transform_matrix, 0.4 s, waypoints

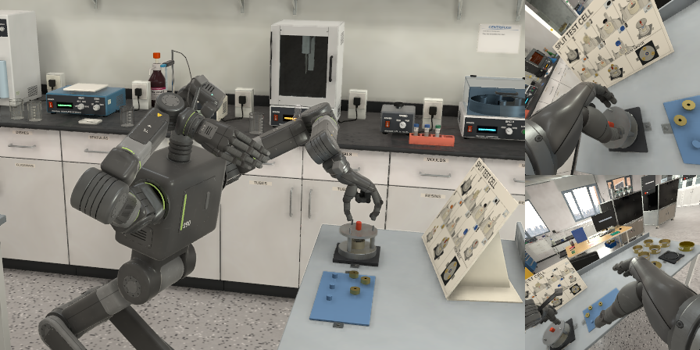R 369 -140 372, 52 63 -58, 82 -56 12, 96, tips 15 -12 123, 21 106 124, 4 106 125, -13 107 122, -28 104 102. L 531 180 141, 3 3 -100, -81 -59 -4, 49, tips 15 -15 124, 24 -79 126, 6 -80 125, -10 -40 66, -21 -39 59. Base. Camera 1180 -1576 819, -46 84 -29, 88 48 1
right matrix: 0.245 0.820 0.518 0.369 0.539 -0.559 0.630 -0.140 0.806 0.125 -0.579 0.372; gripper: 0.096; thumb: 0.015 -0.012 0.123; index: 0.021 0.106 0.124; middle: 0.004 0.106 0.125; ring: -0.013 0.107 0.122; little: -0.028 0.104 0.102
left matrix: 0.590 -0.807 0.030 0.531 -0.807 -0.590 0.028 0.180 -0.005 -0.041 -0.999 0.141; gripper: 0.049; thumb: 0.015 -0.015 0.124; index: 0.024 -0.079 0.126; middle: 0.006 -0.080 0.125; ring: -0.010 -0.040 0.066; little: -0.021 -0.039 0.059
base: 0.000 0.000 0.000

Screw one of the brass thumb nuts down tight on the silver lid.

right matrix: 0.244 0.820 0.518 0.369 0.538 -0.559 0.631 -0.140 0.807 0.125 -0.578 0.372
left matrix: 0.445 -0.895 0.023 0.555 -0.896 -0.445 0.017 0.133 -0.005 -0.029 -1.000 0.126; gripper: 0.031; thumb: 0.015 -0.024 0.124; index: 0.024 -0.068 0.126; middle: 0.006 -0.069 0.125; ring: -0.010 -0.041 0.066
